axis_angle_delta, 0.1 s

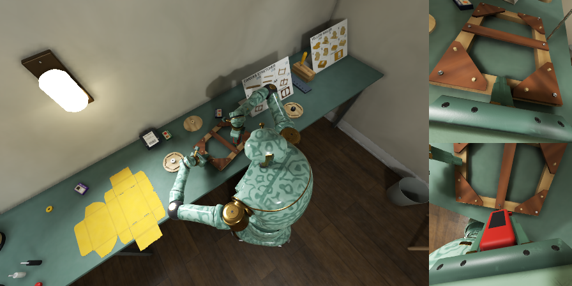R 371 -163 974, 0 0 -100, 30 -96 0, 42. L 511 -13 813, -8 -76 -64, -99 11 -2, 0. Base. Camera 20 371 1999, 37 -36 -86, -79 -61 -9

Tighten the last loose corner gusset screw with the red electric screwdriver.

right position: -0.3 -3.1 1.0; gripper: 3.2
left position: -0.1 0.0 -0.3; rotation: 0.91 0.39 0.13 0.4
base: 0.0 0.0 0.0
